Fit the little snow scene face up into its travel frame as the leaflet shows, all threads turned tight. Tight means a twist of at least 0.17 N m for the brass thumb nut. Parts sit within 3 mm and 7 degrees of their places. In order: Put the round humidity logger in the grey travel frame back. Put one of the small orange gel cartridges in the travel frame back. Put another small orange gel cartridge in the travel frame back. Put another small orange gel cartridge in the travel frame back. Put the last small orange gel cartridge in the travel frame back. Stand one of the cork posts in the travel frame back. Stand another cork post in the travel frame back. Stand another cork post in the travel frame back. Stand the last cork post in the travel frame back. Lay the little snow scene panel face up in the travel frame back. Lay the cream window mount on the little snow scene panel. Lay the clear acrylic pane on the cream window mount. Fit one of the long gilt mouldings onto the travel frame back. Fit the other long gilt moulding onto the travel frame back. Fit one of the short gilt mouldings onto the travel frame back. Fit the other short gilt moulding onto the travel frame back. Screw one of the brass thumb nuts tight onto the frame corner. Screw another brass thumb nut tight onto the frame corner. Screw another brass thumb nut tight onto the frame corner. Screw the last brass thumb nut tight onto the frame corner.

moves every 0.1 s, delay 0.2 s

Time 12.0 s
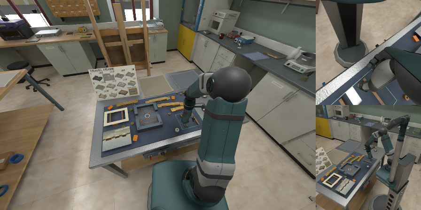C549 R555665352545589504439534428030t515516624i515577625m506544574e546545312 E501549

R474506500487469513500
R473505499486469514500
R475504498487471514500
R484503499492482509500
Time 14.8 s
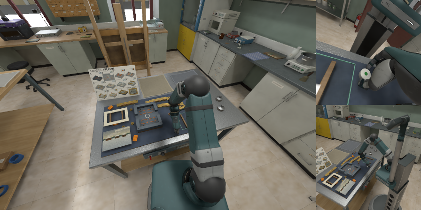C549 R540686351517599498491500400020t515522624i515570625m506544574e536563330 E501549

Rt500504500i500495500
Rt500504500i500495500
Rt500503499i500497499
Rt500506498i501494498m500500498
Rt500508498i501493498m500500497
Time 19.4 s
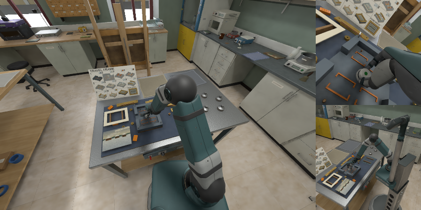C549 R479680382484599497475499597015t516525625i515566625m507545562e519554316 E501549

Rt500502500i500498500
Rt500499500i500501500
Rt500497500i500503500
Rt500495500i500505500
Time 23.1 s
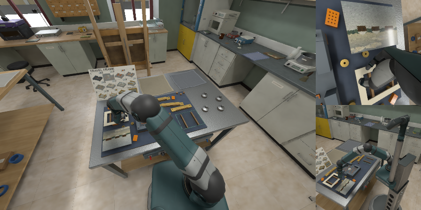C549 R433675369522578559453561437016t515525624i515569625m507543574e489571309 E501549

R478502493496466493500
R478502493496466493500
R477502494495465494500
R479502495495467494500
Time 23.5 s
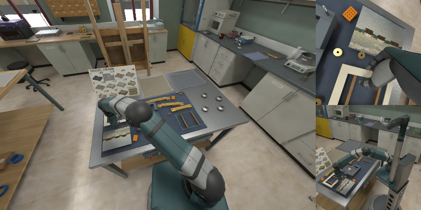C549 R421676366497580560504560420016t515525624i515569625m507543574e482580309 E501549

R487501497496480497500
R495501498499493499500
hold
R501500500
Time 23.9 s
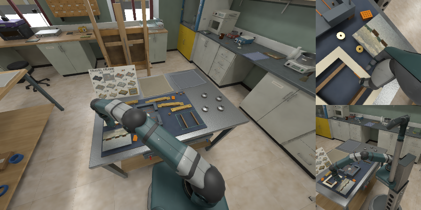C549 R414677364484584552532555423016t515525624i515569625m507543574e479588309 E501549

R501501501
R501506501
R501511501
R501515501
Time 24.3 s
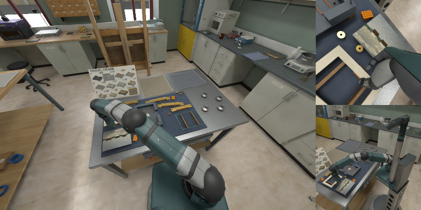C549 R414678364484583553532555423016t515525624i515569625m507543574e479588309 E501549

R500514501501500501500
R500509503504499505500
R502503505507497510500
R502499506509495513500
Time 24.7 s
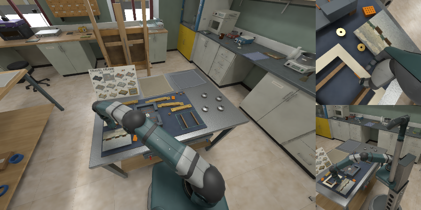C549 R414683365481582554531557424016t515525624i515569625m507543574e479589310 E501549

R502499506510494513500
R502500506510494512500
R502500506511494512500
R502500506511495512500
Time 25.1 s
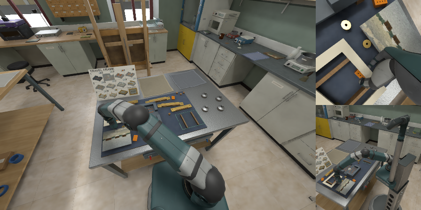C549 R414683368462568563524573436016t515525624i515569625m507543574e483577308 E501549

R502500505510495510500
R501500503506497506500
hold
R500500500501500501500
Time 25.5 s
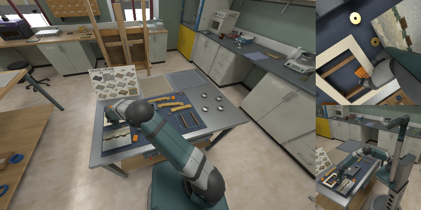C549 R414682370449553568517583448016t515525624i515569625m507543574e486572307 E501549

hold
R500499500500500500500
hold
R500500500
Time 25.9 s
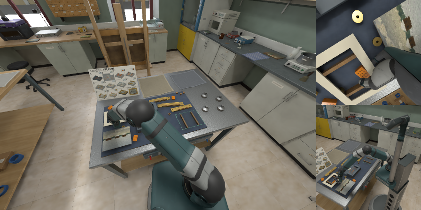C549 R414682370449552568517584448016t515525624i515569625m507543574e486572307 E501549

R500500501
R500500504501499501500
R499500507502499501500
R499500508
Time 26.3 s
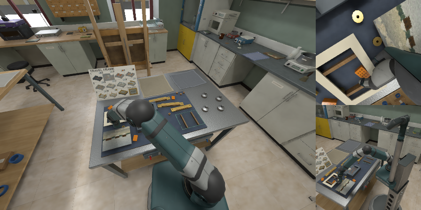C549 R414682371448551568516585449016t515525624i515569625m507543574e486572308 E501549

R499500508501500501500
hold
R500500502
hold
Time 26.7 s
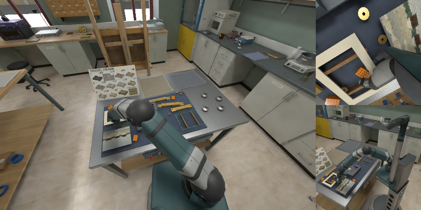C549 R414682374448550569516585450016t515525624i515569625m507543574e486573309 E501549

hold
R502500493498501499500
R502500486497501498500
R501499487494502494500
R499499491491504491500
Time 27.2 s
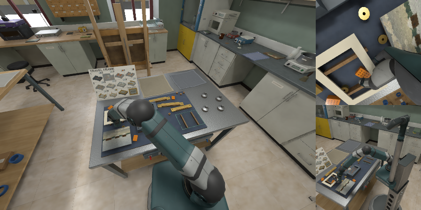C549 R414682372449552569516584449016t515525624i515569625m507543574e486573307 E501549

R498500494489506489500
R499500494489506488500
R499499494489506487500
R499497494490505488500
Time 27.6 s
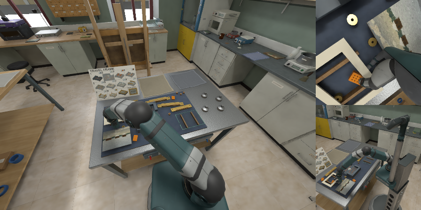C549 R414683368461566564523574437016t515525624i515569625m507543574e483577308 E501549

R499489496494503492500
R499479499498503498500t500494500i500506500
R499472501501509502500
R498472502502517504500
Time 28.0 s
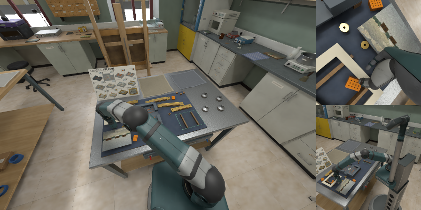C549 R415680366475578557529563427017t515524624i515569625m507543574e481582308 E501549

R497484504502526506500
R496496505501532507500
R495501506501535508500
R495501507500535510500
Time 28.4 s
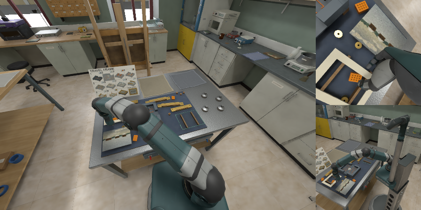C549 R414671367488575565502565424025t515519624i515575625m507544574e482578308 E501549

R496501507500535510500
R496501506499534510500
R496500507498534511500
R496500508498534512500
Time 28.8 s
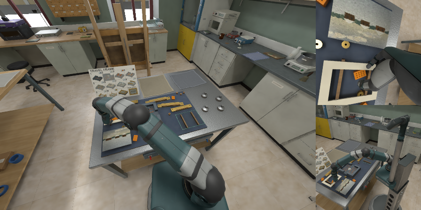C549 R413672370512576564455562435025t515519624i515575625m507544574e482580308 E501549

R496500508497534512500
R497500507496533512500
R497500508496533513500
R497500508495533514500
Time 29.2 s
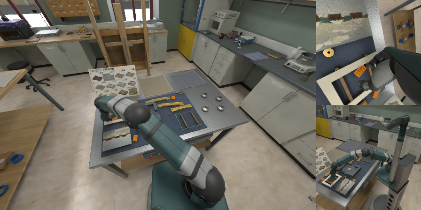C549 R412672373528582551420549465025t515519624i515575625m507544574e483580310 E501549

R498500508494533514500
R499499508494532514500
R499499508494532515500
R500500508493532516500
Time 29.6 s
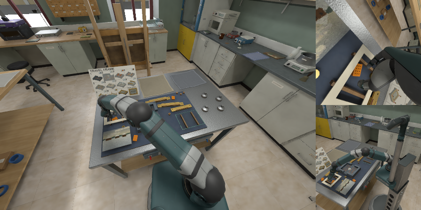C549 R411672376531591529405530506025t515519624i515575625m507544574e485579312 E501549

R500501508492531516500
R500501509492531517500
R500501508492530518500
R501502507492529517500
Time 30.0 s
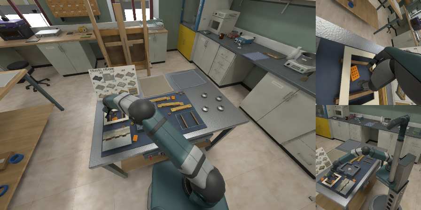C549 R410673378517598507413512548025t515519624i515575625m507544574e488577313 E501549

R502513506492523514500
R501523505495516510500
R501523502497508506500
R501515500
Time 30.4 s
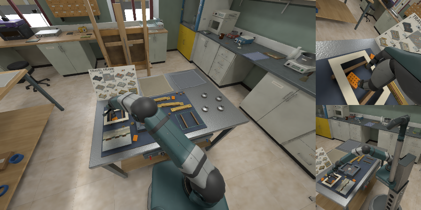C549 R409677381494600493436501577025t515519624i515575625m507544574e489578315 E501549

R502508496
R503503493
R503500490
R503499490
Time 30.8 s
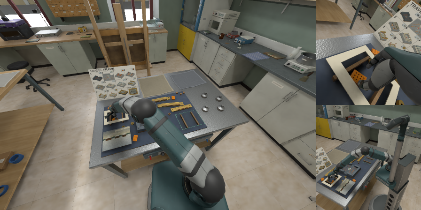C549 R410683380490599492439500579025t515519624i515575625m507544574e488579315 E501549

R503500490
R503500491499500500500
hold
R501499499500500500500
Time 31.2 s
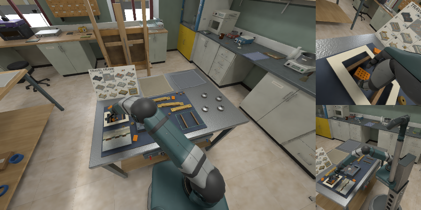C549 R411683376489599491439500579025t515519624i515575625m507544574e489576313 E501549

R499498504
R498497507
R498497505
R500499502
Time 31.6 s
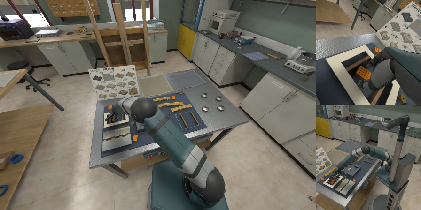C549 R411682377489599491439500579025t515519624i515575625m507544574e489576314 E501549

hold
hold
R499505500
R498509499501499500500
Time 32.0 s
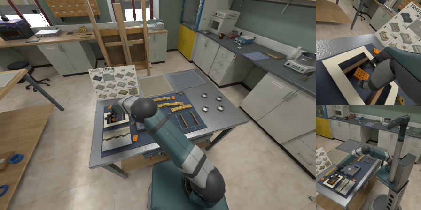C549 R411682377490599491439500579025t515519624i515575625m507544574e489576314 E501549

R498510499
R499508499
R500505500
hold
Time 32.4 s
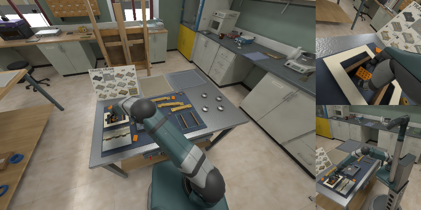C549 R410685377490599492438500579025t515519624i515575625m507544574e488579314 E501549

hold
Rt500505500i500495500
hold
Rt500505500i500495500
Rt500504500i500495500
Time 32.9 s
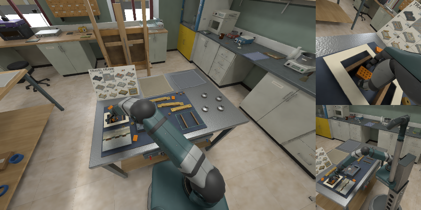C549 R410686377490599492438500579020t515522624i515571625m507544574e487579314 E501549

Rt500504500i500495500
Rt500504500i500495500
Rt500502499i500497499
Rt500506498i501493498m500500497
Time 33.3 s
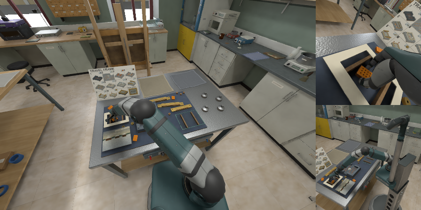C549 R410686377490599492438500579015t515525625i515567626m507544574e487579314 E501549

Rt500507498i501492498
Rt500508498m500500497
Rm500500497
Rm500500497
Rt501507499m500500497
